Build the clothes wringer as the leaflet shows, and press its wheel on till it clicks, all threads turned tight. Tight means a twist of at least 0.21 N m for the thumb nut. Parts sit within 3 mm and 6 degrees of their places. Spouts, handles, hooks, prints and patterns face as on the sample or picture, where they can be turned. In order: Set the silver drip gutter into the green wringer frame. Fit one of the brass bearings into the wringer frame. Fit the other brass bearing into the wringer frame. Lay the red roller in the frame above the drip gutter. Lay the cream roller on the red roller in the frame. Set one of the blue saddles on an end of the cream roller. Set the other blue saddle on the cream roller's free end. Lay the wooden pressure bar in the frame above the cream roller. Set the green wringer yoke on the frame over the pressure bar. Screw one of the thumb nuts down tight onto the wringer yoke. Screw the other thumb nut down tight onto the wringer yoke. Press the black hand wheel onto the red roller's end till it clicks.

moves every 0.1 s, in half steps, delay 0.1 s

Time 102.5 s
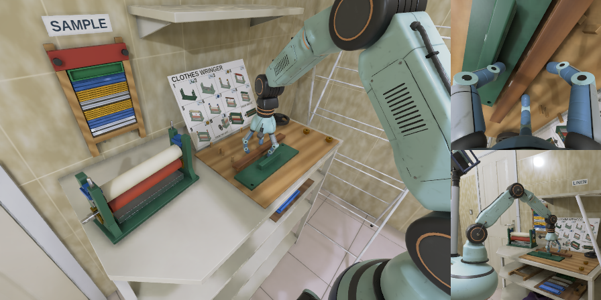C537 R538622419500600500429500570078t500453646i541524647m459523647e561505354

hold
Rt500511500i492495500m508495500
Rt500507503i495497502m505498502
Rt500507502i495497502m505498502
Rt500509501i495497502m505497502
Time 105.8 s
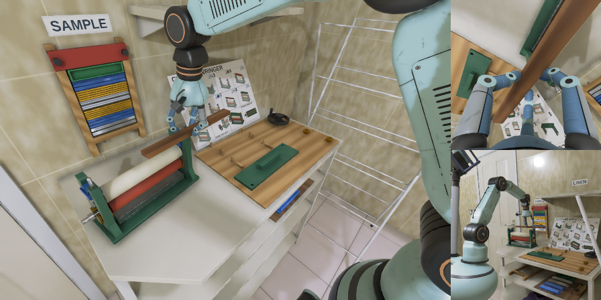C537 R476576378493600507424490564042t500483646i527523651m473523651e549490324

R412474450503496503500
R407482449504496505500
R412492450504496505500
R424510456
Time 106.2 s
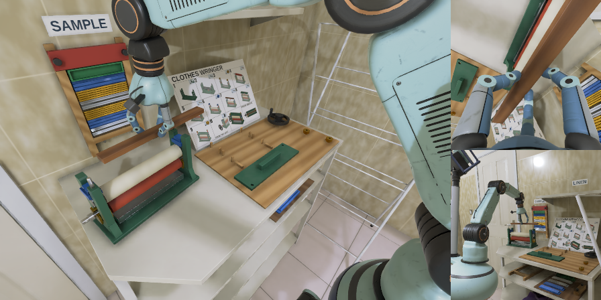C537 R456572367491599509422487561042t500483646i527523651m473523651e540494322

R441528465
R464536480
R484532493
R496520498
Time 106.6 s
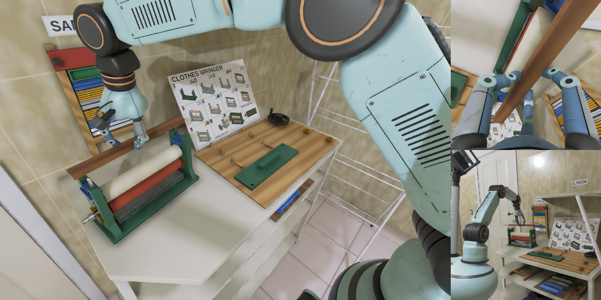C537 R445577360490599510422486561042t500483646i527523651m473523651e531501321

hold
hold
hold
R501500502
hold
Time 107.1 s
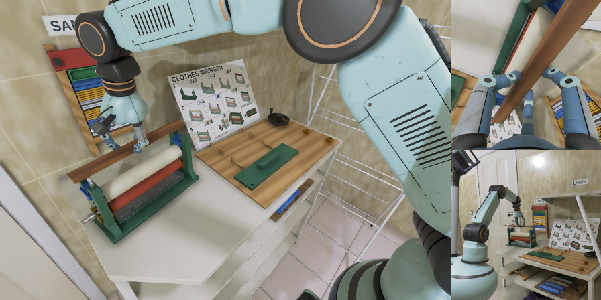C537 R444579360490599510422486561042t500483646i527523651m473523651e530502321

R503504500
R503508500
R504508499498500501500
R504510499
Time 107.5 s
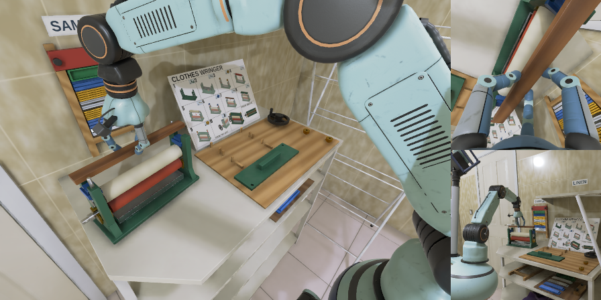C537 R445580360490599509422486561042t500483646i527523651m473523651e530502321

R504510499
R503510500
R502510499
R502510499
